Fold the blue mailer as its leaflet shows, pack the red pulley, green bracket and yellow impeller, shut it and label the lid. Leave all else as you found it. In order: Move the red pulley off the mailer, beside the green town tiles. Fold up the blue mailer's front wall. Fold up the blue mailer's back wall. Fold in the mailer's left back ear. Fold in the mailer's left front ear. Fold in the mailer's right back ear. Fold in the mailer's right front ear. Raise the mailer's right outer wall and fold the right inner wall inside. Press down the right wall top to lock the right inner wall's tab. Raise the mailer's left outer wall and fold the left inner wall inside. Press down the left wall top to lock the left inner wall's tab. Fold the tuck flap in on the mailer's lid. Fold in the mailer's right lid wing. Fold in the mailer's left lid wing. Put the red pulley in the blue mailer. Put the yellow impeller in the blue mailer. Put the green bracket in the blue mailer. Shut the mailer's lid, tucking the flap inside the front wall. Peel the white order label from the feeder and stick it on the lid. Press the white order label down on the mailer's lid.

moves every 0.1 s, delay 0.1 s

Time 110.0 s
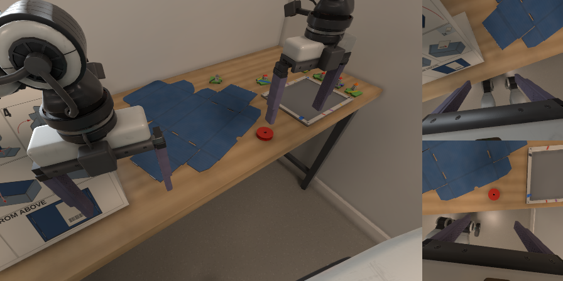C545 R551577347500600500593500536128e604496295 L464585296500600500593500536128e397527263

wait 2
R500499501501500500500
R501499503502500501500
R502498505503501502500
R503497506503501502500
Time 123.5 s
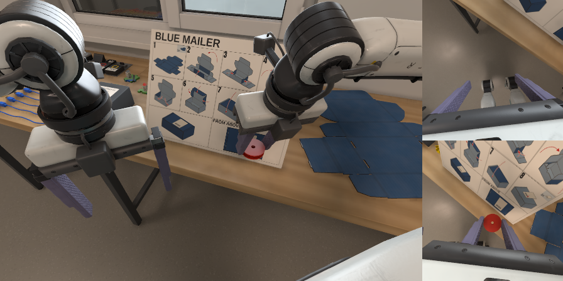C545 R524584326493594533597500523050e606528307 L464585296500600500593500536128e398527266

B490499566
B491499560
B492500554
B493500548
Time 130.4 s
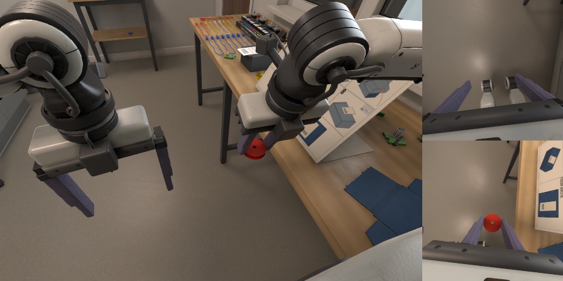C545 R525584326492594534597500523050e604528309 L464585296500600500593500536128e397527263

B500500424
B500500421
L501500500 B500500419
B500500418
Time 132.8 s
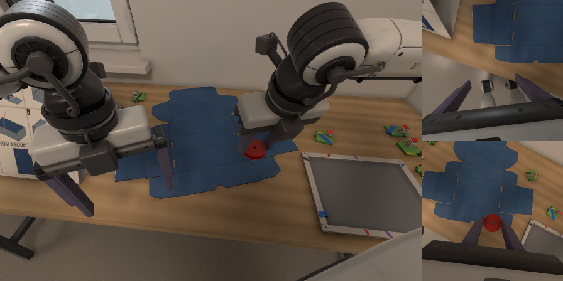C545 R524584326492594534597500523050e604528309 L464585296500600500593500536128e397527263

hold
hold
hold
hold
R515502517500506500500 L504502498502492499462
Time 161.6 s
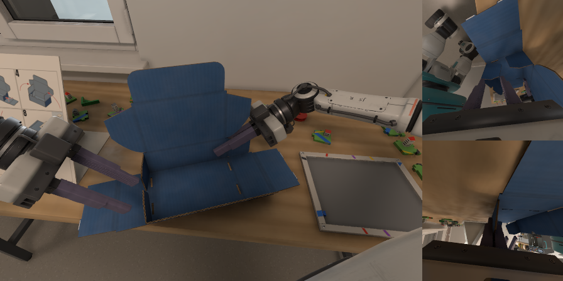C545 R503603340415546474524491403003e609553304 L463588299562579500509493599042e377548238

L500501502509513511500
L500500502509512511500
L500500502508512511500
L501500502508513511500
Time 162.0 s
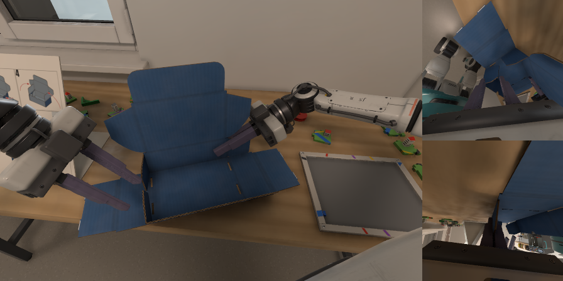C545 R503603340415546474524490403003e609553304 L463588300550587500527484595042e380544244

L501501502508513512497
L501501502508513512500
L502500503508513511497
L501500503508513511500
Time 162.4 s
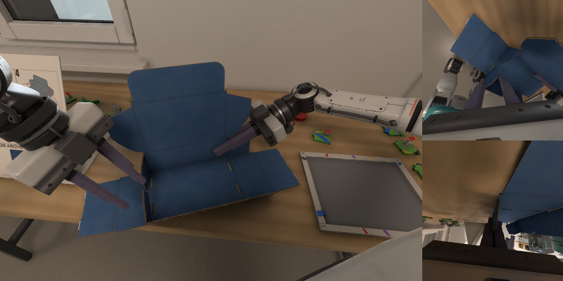C545 R503603340415546474524490403003e609553304 L463588301534594503549480585042e384539251

L501500503508512511497
L501500503508512511500
L501500503508513511500
L501500504508513511500
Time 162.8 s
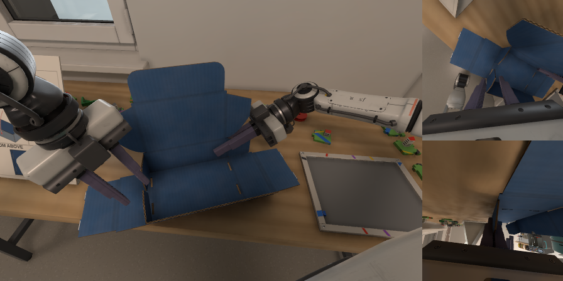C545 R503603340415546474524490403003e609553304 L464588302519598510567480571039e388535255

L501500504508513511500
L500499504509513511500
L500500503508513511500
L501500503508512511500
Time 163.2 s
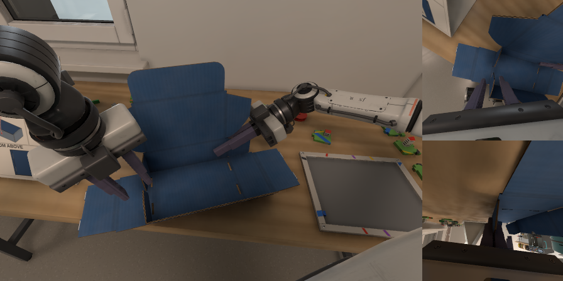C545 R503603340415546474524490403003e609553304 L464588304506598520583484554039e392531259

L501500504508512511500
L501500504508513511500
L500500504508513511500
L500501504508513511500
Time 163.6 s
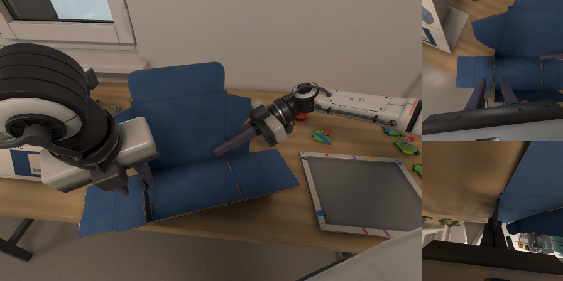C545 R503603340415546474524490403003e609553304 L464588305494595532593494535039e396528262

L501503507510510510497
L503507509513506508500
L502513510516503506500
L500519511517501505497
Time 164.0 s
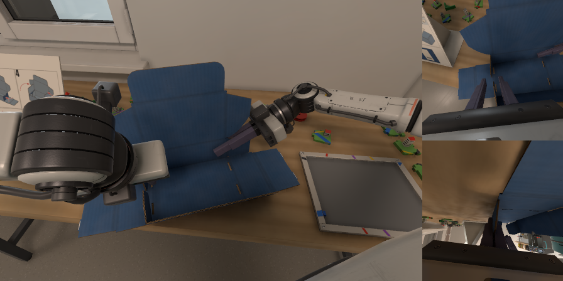C545 R503603340415546474524490403003e609553304 L465592309486584553597501524033e399528265

L498522511518500504500
L497522511519500504497
L498516508515500503500
L500507504
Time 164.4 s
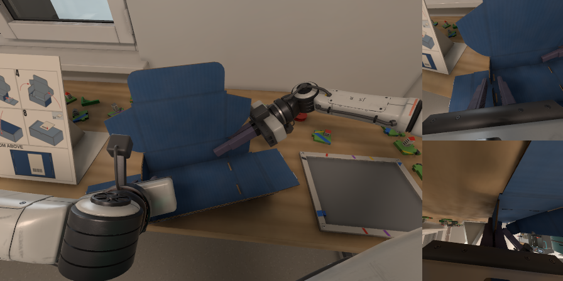C545 R503603340415546474524490403003e609553304 L464600313482569570597500525030e403535268

hold
hold
L500500501500500500497
hold
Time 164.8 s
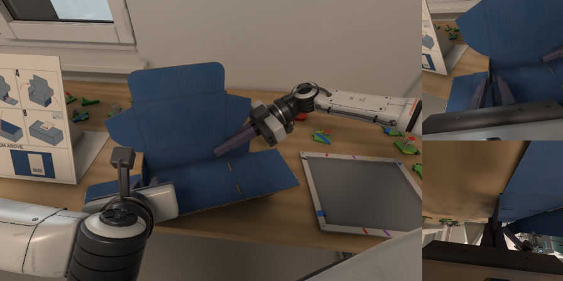C545 R503603340415546474524490403003e609553304 L464600313482568571597500525027e403535268

L500500500500500500497
hold
L500500500500500500497
hold
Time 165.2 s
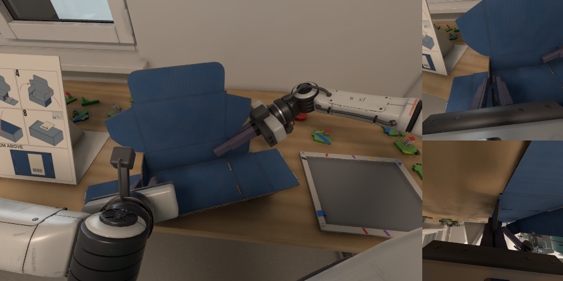C545 R503603340415546474524490403003e609553304 L464600313482568571597500525021e403535268

L500500500500500500497
hold
L500500500500500500497
hold
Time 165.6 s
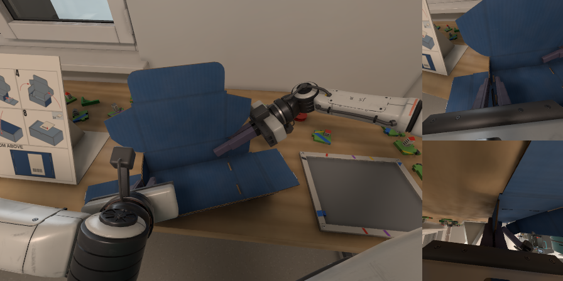C545 R503603340415546474524490403003e609553304 L464600313482568571597500525015e403535268

L500500500500500500497
hold
L500500500500500500497
hold
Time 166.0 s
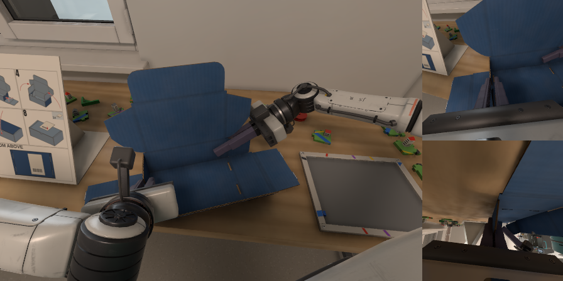C545 R503603340415546474524490403003e609553304 L464600313482568571597500525008e403535268

L500500500500500500497
hold
L500500500500500500497
hold
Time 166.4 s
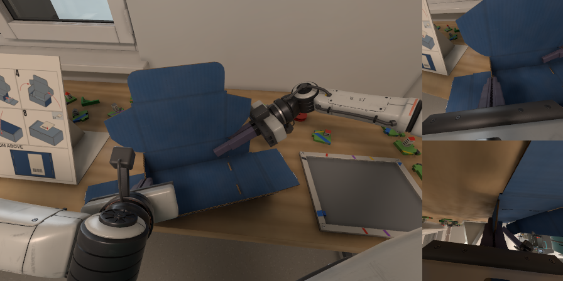C545 R503603340415546474524490403003e609553304 L464600313482568571597500525002e403535268

hold
L500501500500500500507
hold
hold
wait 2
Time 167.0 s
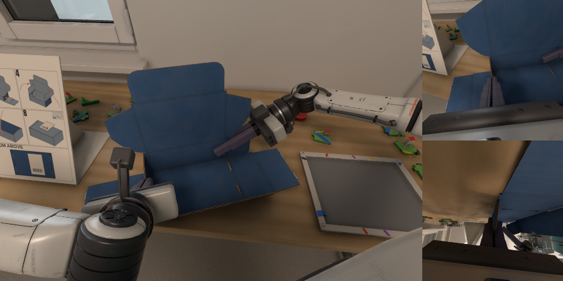C545 R503603340415547474524490403003e609553304 L464600313482568571597500524003e403535268

L500500501
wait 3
L500504503495500499500
L499509506491500498500
L498513507489500497500
L498513506489500497500
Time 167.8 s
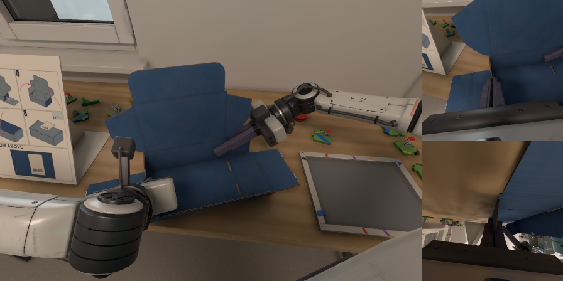C545 R503603341415546475524491403003e609553303 L463603315485577562597500524003e401535267

L498513506489500497500
L499515506489499497500
L499516505489499497500
L499515504490500498500
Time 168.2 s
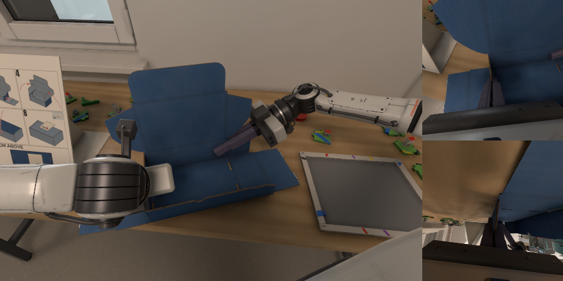C545 R503603341415546475524491403003e609553303 L463608317488587549597500524003e400535266

L499510503494500498500
hold
hold
L499504501500499500492
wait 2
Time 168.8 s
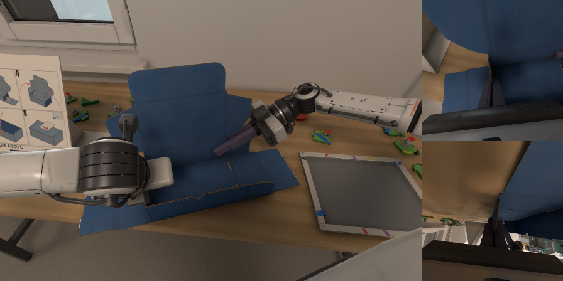C545 R503603341415546475524491403003e609553303 L463609318489588546597500524003e400536266

R499501499500499499540
R499501499500499499540
R499501499500499499540
R499500501500500500540
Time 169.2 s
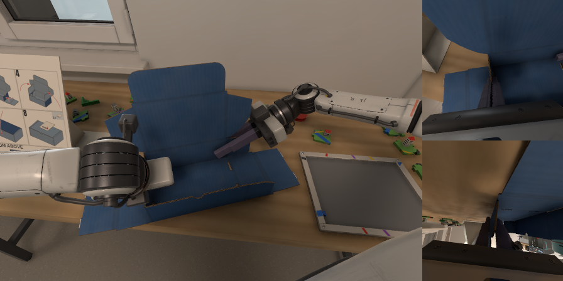C545 R503604340415546474524491403037e609553303 L463609318489588546597500524002e400536266

R500500501500500500527
hold
hold
hold
hold
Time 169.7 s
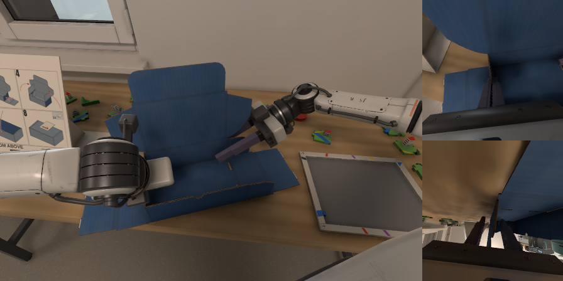C545 R503603340415546475524491403043e609553304 L463609318489588546597500524002e400536266

hold
hold
hold
R502500501500501499500
R515501503503504495500
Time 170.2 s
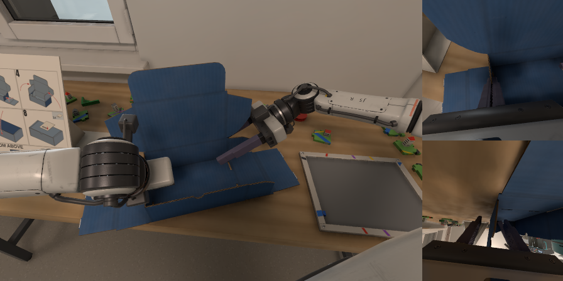C545 R504603340416548476523492403064e609553303 L463609318489588546597500524002e400536266

R530502505506508490500
R536502506508510488500
R535502504507509488500
R532501497504506492500
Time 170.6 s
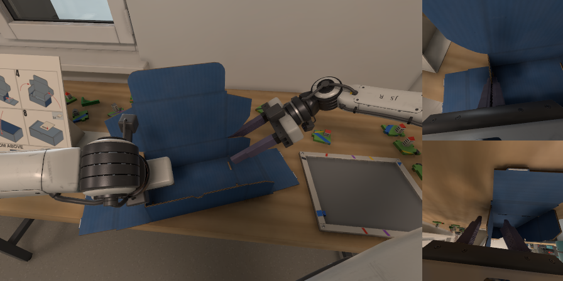C545 R517604342422562491510499401064e619545294 L463609318489588546597500524002e400536266

R526500487502502497500
R514499477
R501498470
R488499470
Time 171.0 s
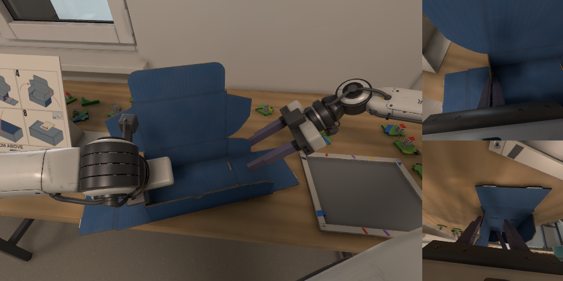C545 R524603333423564495508501400064e626541285 L463609318489588546597500524002e400536266

R478499475
R471500483
R466500490
R465501497
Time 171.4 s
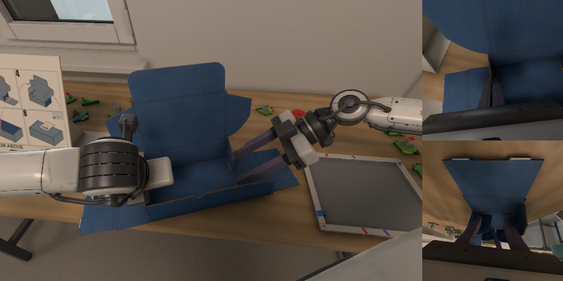C545 R513603325424564494508500400064e624543287 L463609318489588546597500524002e400536266

R466500502e482507525
R479500504
R496500502500499500500
R522501500500493500500
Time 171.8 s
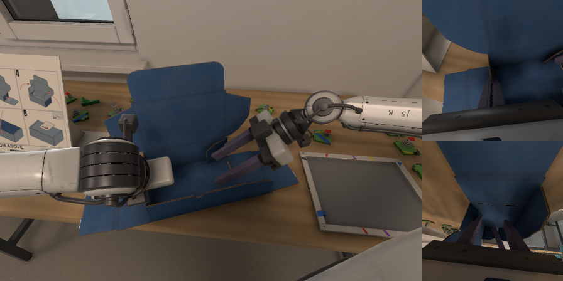C545 R505603325424564492511500401063e619544294 L463609318488588546597500525002e400536266

R543500501500488500500
R552499502500489500500
R553500503500493500500
R552501504
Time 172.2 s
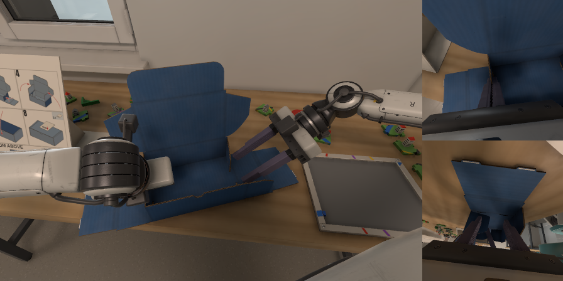C545 R524603326425564483523500403064e625541286 L463609318488588546597500525002e400536266

R549502502
R538502490
R523502477
R503502473
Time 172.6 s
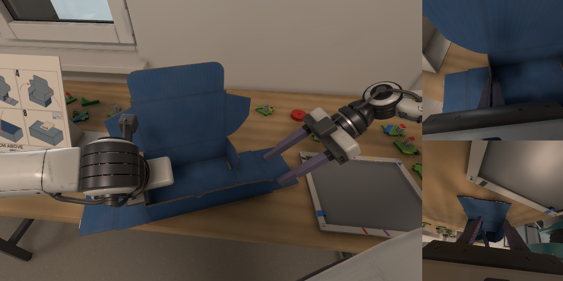C545 R541604322425564482523500403064e631536275 L463609318488588546597500525002e400536266

R487502477
R476501488
R472500502
R473499516
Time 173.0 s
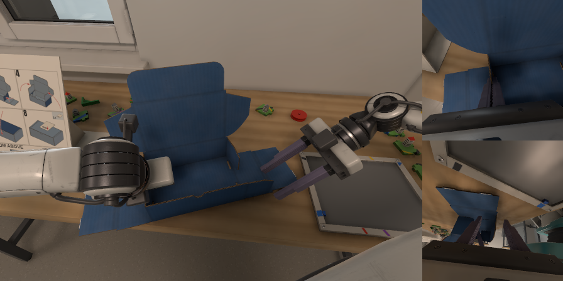C545 R532604317426564482523500403064e630537276 L463609318488588546597500525002e400536266

R476498524
R475499522
R470499515
R466499504 L501504500
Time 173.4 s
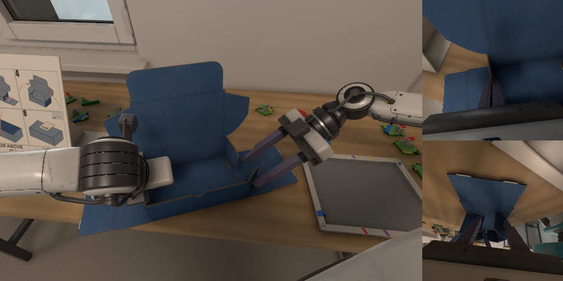C545 R521604325426565481524500403064e624543287 L462609318488588546597500525002e400536266

R465500494e488506517
R466500486e490503514
R470500482
R482500487
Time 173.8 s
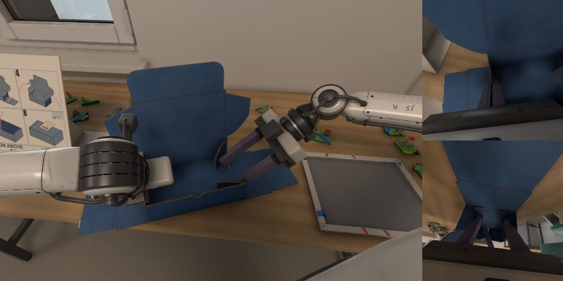C545 R507603320426565482524500403063e620545294 L463608318488588546597500525002e400535266

R494500495
R500501499
hold
hold
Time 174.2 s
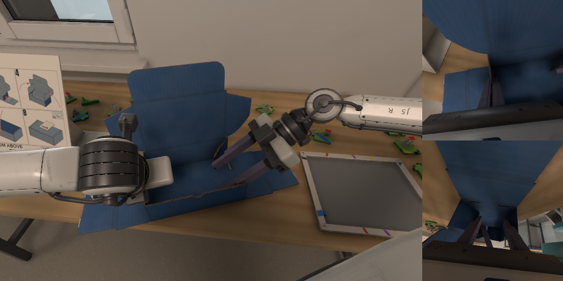C545 R505603319426564482524500403063e619545294 L463609318489588546597500524002e400535266

R503500502500500500487
R518498508
R534495516
R541493519
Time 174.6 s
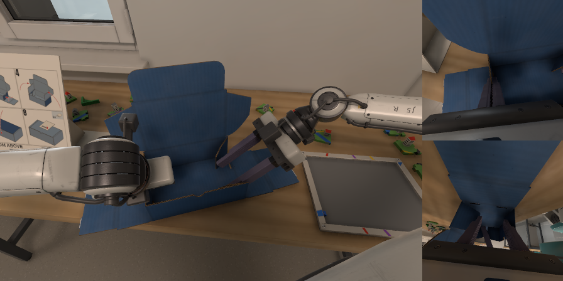C545 R514602322426564481524500403049e622543291 L463608318487588546596500526002e400536266

R541492520501500500490
R535491516505498500460 L500504498499503500500
R528492510509496500461
R522494507513493499500
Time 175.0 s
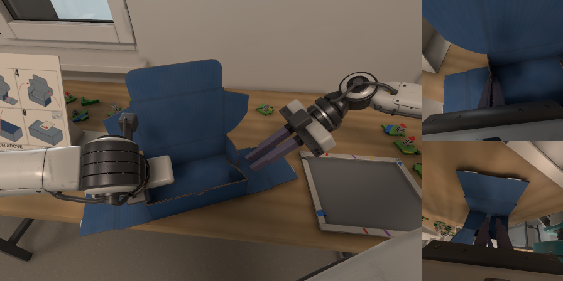C545 R528599327426565483527506404000e626540284 L463608318488588546597500525002e400536266

R519495505516491499500
R517495503516490499500
R517494502516491499500
R517494502516491499500
